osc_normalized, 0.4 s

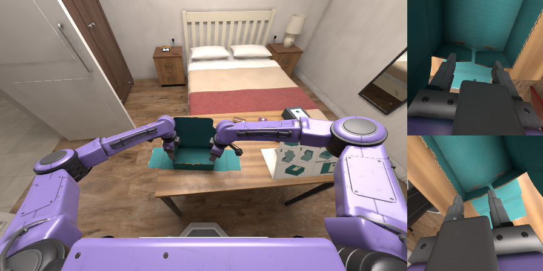R 470 -51 116, 8 18 -98, 94 -34 1, 45. L 512 164 81, 0 0 -100, -100 5 0, 66. Base. Head 0 52. Camera 122 1 718, 62 0 -79, 0 -100 0

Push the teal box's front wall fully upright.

[0.066, -0.475, -0.077, -0.061, 0.105, -0.709, 0.04, 0.000, -0.056, 0.000, 0.000, 0.000, 0.000, -0.39, 0.000, 0.000, 0.000, 0.000, 0.000]
